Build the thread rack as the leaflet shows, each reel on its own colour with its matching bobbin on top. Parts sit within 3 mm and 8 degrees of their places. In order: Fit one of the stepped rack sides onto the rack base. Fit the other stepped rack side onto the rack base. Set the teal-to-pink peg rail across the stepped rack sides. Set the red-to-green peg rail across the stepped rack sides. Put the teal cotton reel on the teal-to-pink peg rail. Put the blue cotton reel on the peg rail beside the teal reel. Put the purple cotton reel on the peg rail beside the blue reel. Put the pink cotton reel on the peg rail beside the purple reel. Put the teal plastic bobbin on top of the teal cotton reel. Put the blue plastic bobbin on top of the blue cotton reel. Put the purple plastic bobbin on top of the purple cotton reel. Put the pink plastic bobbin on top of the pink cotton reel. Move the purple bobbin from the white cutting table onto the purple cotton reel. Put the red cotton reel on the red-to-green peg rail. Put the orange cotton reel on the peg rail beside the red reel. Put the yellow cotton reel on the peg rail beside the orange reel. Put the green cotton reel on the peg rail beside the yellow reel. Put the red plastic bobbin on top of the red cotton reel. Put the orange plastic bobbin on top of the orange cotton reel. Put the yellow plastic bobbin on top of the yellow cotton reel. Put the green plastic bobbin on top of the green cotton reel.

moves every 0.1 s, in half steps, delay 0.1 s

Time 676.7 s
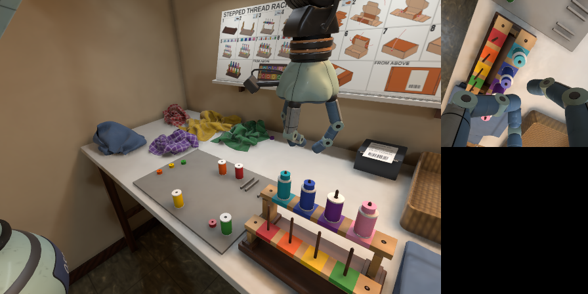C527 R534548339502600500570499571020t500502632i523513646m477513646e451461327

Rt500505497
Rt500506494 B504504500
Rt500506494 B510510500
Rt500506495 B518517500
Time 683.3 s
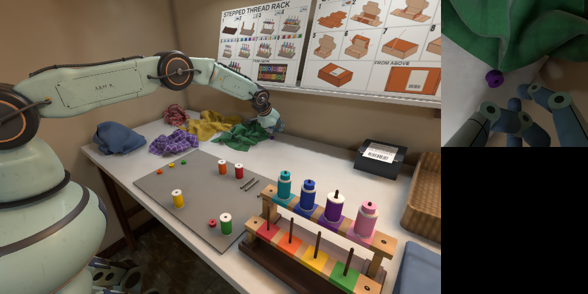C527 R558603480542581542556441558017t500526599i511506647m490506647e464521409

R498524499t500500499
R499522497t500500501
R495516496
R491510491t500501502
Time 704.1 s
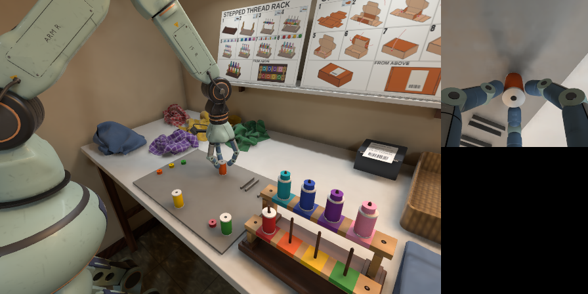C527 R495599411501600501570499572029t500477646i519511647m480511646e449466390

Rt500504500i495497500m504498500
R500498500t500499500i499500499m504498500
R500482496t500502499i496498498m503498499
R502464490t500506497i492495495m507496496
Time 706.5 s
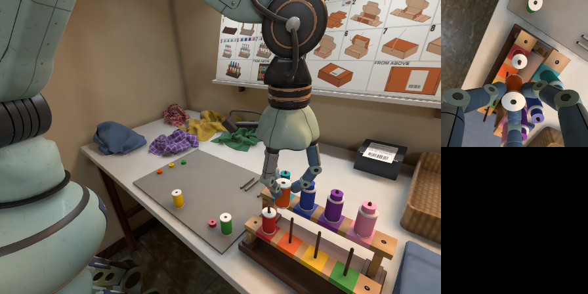C527 R526562325501600500570499572022t500480646i515509646m483510646e453461347

R509512491
hold
R498500499
hold
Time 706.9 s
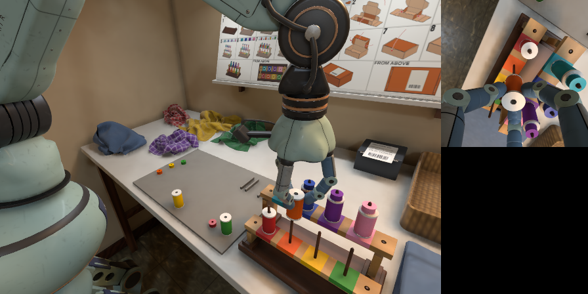C527 R528564323501600500570499572022t500480646i515509646m483510646e454462347

R500500500
hold
R499502502
R499506502
R499510502
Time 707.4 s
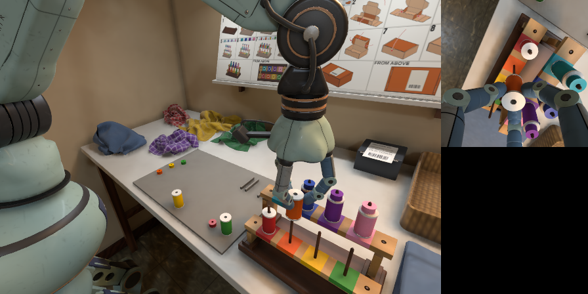C527 R528565323501600499570499572022t500480646i515509646m483510646e454462347

R499514502
R500520500
R500530500498500499500
R500540500
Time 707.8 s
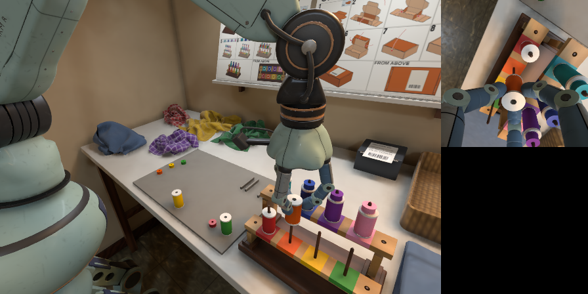C527 R528568323501600499570499572022t500480646i515509646m483510646e455463346

R500546500
R500546500
R500544500
R500534500
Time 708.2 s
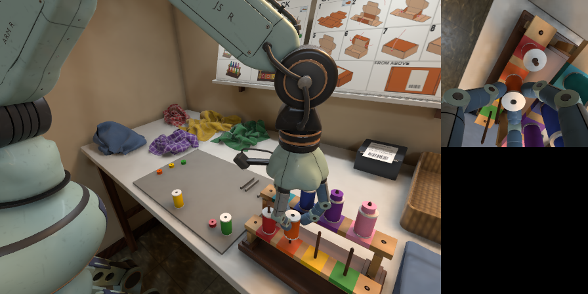C527 R528579323502600499570500572022t500480646i515509646m483510646e459468346

R500524500
R500516500
hold
hold
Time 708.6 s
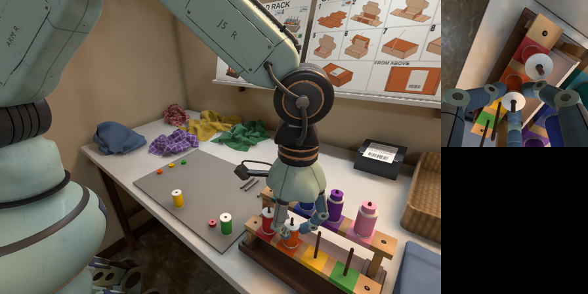C527 R528583323502600499570500572022t500480646i515509646m483510646e460469345

R500500500
hold
Rt500504498i495497498m505496498
R500500500500502500500t500501500i499500500m501500500
R501498498t500498500i502501500m498501500
Rt500496500i504502500m496502500
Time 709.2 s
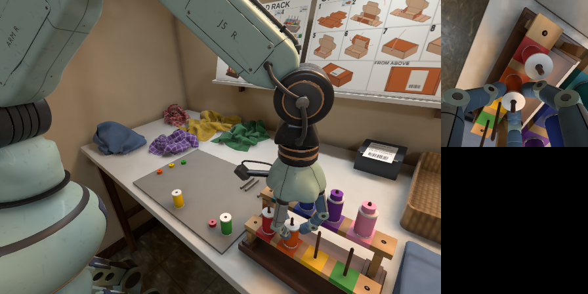C527 R528583323502600499570500571023t500480646i516509646m482510646e460469345

R501486498t500491500i509505500m493504500
R503464499t500492500i509505500m493504500
R493450506t500495500i506504500m495503500
R479448517
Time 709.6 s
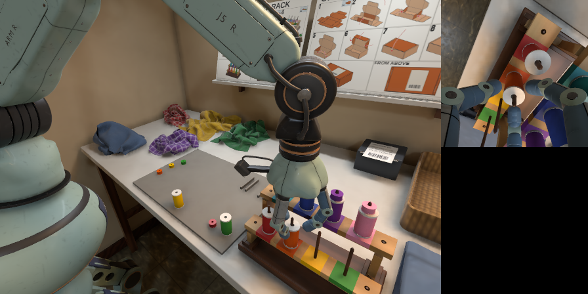C527 R528578323502600499570500571040t500471646i524514647m476514646e457466346

R459460534
R436476550
R420492561
R413504566
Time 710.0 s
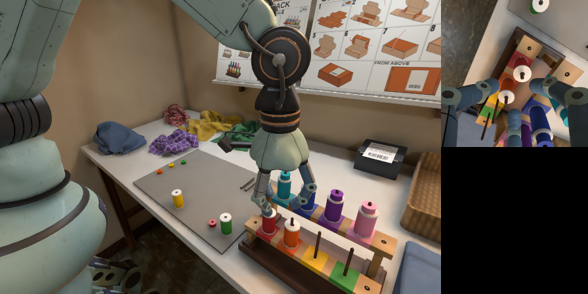C527 R517570331502600499570499571043t500471646i525515646m474515646e447456352

R413512568501500503500
R413516568
R413520566
R416522565502498501500
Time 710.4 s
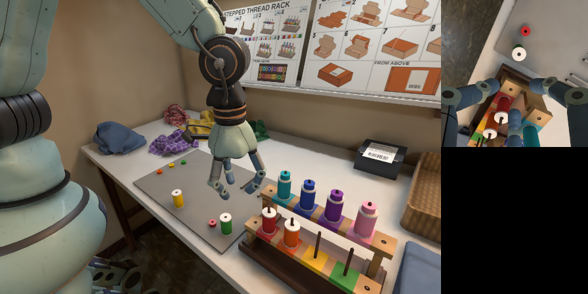C527 R498573346502600499570500571043t500471646i525515646m474515646e437448360

R417524564
R416526565
R416528565
R419532564
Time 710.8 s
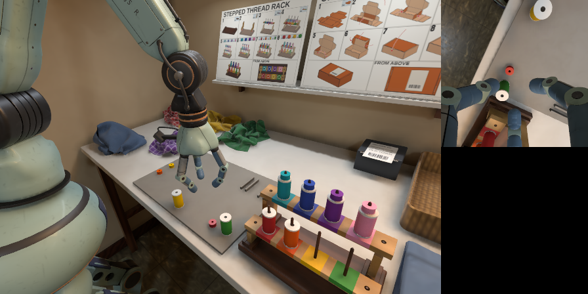C527 R480579360502600499570499572043t500471646i525515647m474515646e429445366

R424538558
R431542552
R452542538
R477542518
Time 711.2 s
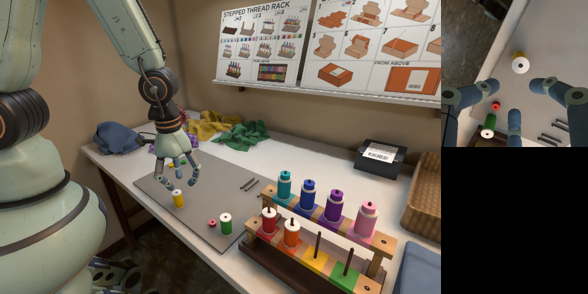C527 R464587371502600499570499572043t500471646i525515647m474515646e429446371

R491534505
hold
R500502500
hold
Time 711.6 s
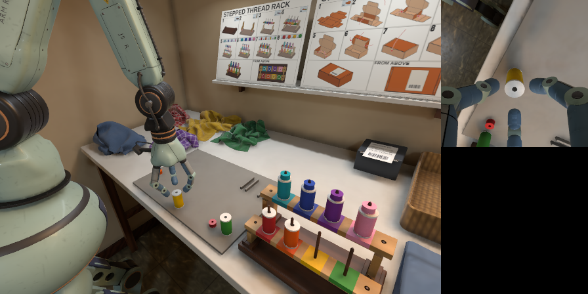C527 R462593373501600500570499572043t500471646i525515647m474515646e434448372

hold
R502516501t500504500i496497500m504498500
R502530501
R502532501t500504500
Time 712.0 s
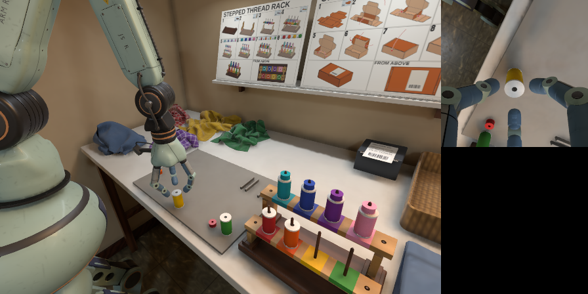C527 R462595373501600500570499572039t500472646i524514647m476514646e437450373

R500522500t500504500i496498500m504498500
R500512500t500504500i496498500m503498500
R500504500t500504500i496498500m503498500
Rt500504500i496498500m504498500
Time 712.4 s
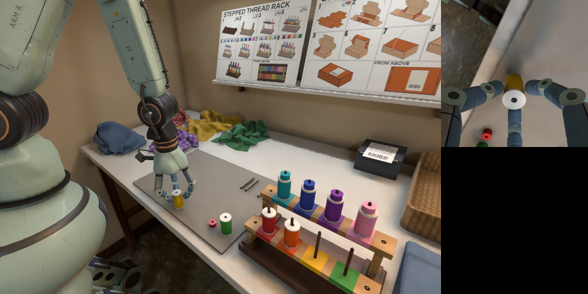C527 R462599373501600500570499572029t500477646i519511647m480512646e440453374

R500496500t500504500i496498500
R503480499t500504500i496497500m504498500
R508462493t500501500i498498499m502499500
R525448478t500504498i493496496m506496497
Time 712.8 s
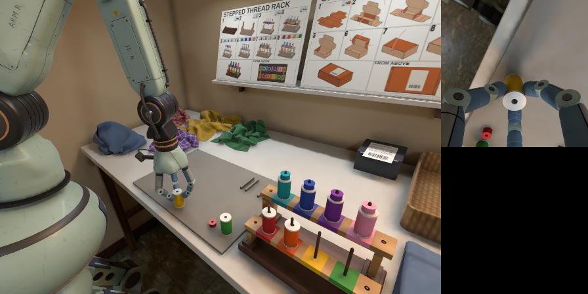C527 R463596373501600500570499572024t500480647i517510648m482511647e436450373

R545440463t500507496i489494494m510494495
R561440451t500508496i489494494m511494494
R568444445
R574446443
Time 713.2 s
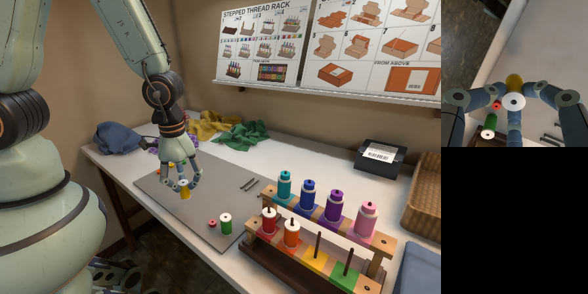C527 R473584364501600500570499572022t500481646i516509646m483510646e430445366

R574448441
R574452443
R577454440
R575460439
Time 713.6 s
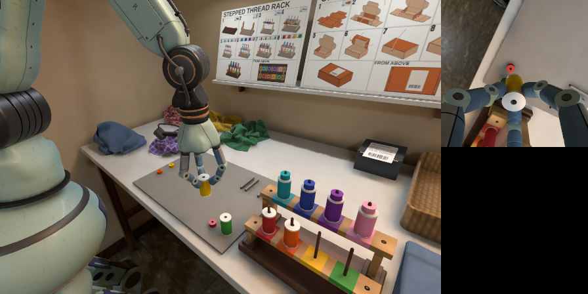C527 R489573352501600500570499572022t500481646i516509646m483510646e432446361

R576464438
R579468437
R581474437
R583478436
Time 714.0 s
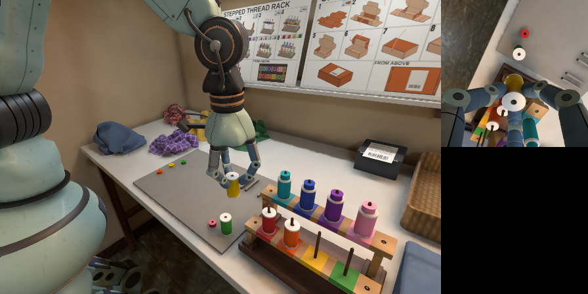C527 R506565338501600500570500572022t500481646i516509646m483510646e440450355

R582480434
R583486432
R581490436
R577498440
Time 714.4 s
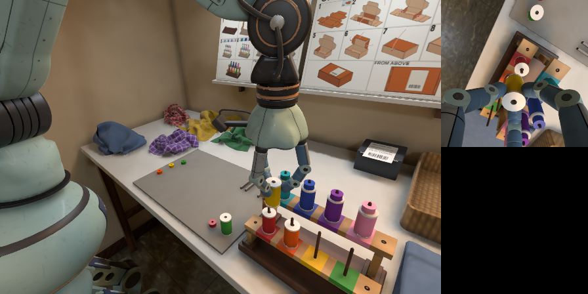C527 R524561324501600500570500572022t500481646i516509646m483510646e452460347

R568506445499498497500
R545516463i491495496m509494496
R523522482
R510516493
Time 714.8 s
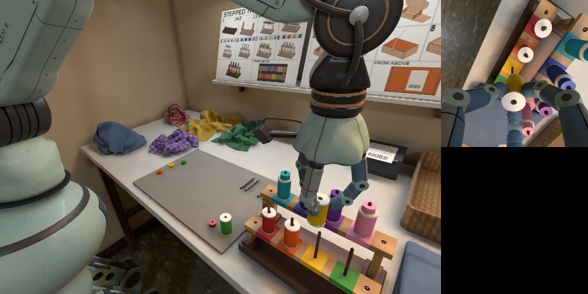C527 R536563315501600500569500572022t500481646i516509646m483510646e460469341

hold
hold
hold
hold
R497504501
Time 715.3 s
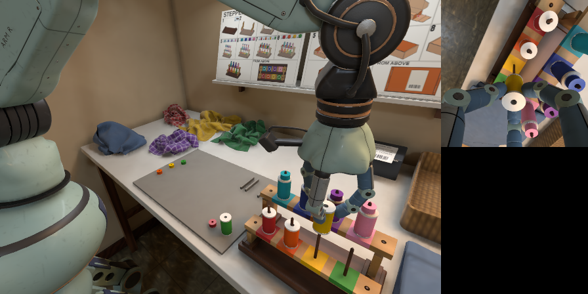C527 R537564314502600499569499572022t500481646i516509646m483510646e460470341

R497510501499500497500
R497514501
R500516500
R500526500
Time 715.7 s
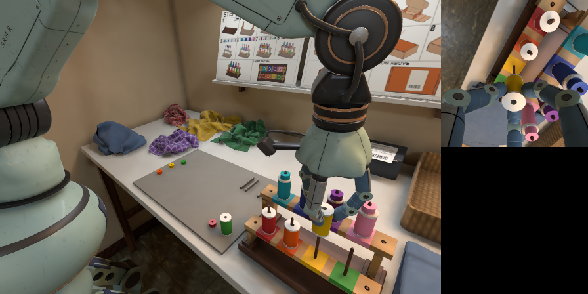C527 R537566314503600499569499572022t500481646i516509646m483510646e460470341

R500536500
R500544500
R500548500
R500544500
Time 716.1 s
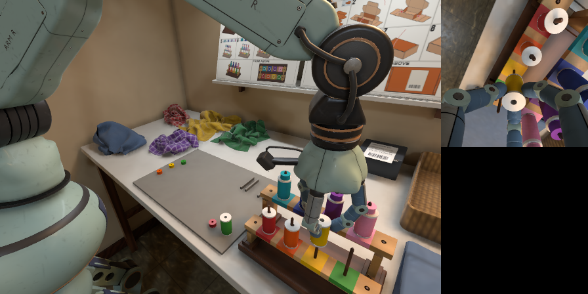C527 R537574314503600499569499572022t500481646i516509646m483510646e463473341

R500540500
R500528500
R500520500
R500510500i491494496m510494495
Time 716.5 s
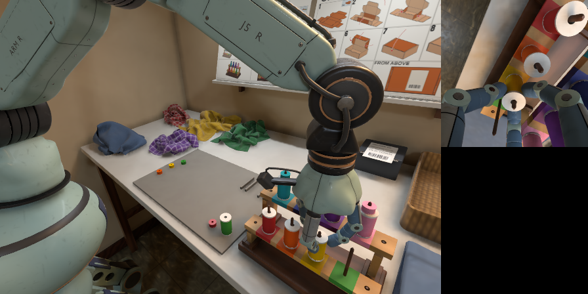C527 R537582314503600499569499572022t500481646i516509646m483510646e465476340

hold
hold
R502500501500502500500t500504499i495497498m505497498
Rt500501500i499500500m500500501
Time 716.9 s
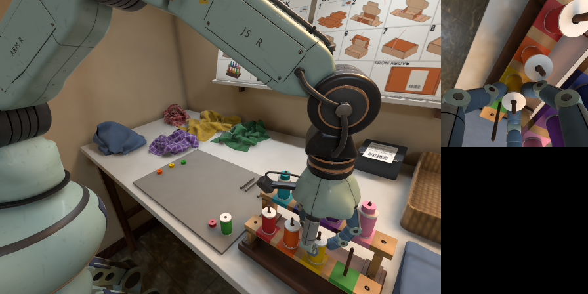C527 R537583314503600499569499572022t500481646i516509646m483510646e465477340

R500498500500502500500t500498500i502501500m498501500
R501494498t500496500i504502500m496502500
R501478498t500491499i509505499m493504499
R497460501t500492500i508505500m493504500
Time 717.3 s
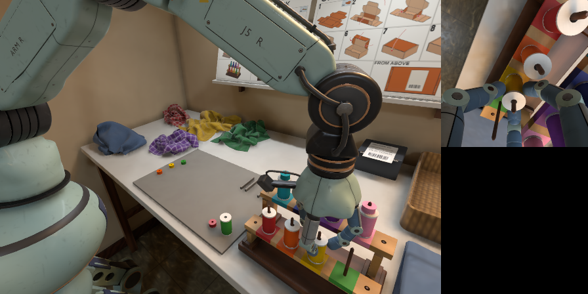C527 R537582314503600499570499571028t500477646i518510647m480511646e464476340

R485454513m495503500
R469458526m498501500
R449458541
R434456554
